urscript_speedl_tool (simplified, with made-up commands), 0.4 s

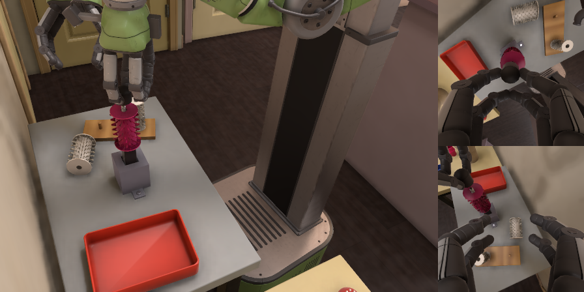R -238 369 619, 8 74 -66, -99 0 -11, 59, tips 18 -38 147, 18 37 146, -18 37 146, -18 -37 146. L -116 363 520, 0 100 0, 11 0 99, 23, tips 19 18 147, 18 -21 147, -18 -7 142, -18 5 142. Base. Camera 591, 5 67 74, 100 -7 0

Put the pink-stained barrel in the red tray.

right: speedl(in_tool([0.017, -0.042, 0.028, -0.09, -0.01, 0.14]), a=5)
right: rq_move(137)
right: set_thumb([0.000, 0.000, 0.000])
right: set_index([0.000, 0.000, 0.000])
right: set_middle([0.000, 0.000, 0.000])
right: set_ring([0.000, 0.000, 0.000])
left: speedl(in_tool([-0.121, -0.111, -0.036, 0.31, 0.11, 0.07]), a=5)
left: rq_move(240)
left: set_thumb([0.000, 0.000, 0.000])
left: set_index([0.000, 0.000, 0.000])
left: set_middle([0.000, 0.000, 0.000])
left: set_ring([0.000, 0.000, 0.000])
set_base([0.000, 0.000, 0.000])
